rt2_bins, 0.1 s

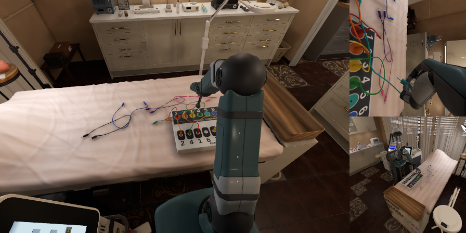R 679 -147 195, 31 -56 -77, 88 48 1, 0, tips 18 35 106, 19 55 108, 7 46 62. Base. Head -12 49. Camera 16 156 798, 64 -14 -75, -21 -98 0

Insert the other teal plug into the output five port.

0 127 115 117 124 126 126 254 128 130 127 129 127 127 128 128 128 128 128 128 128 128
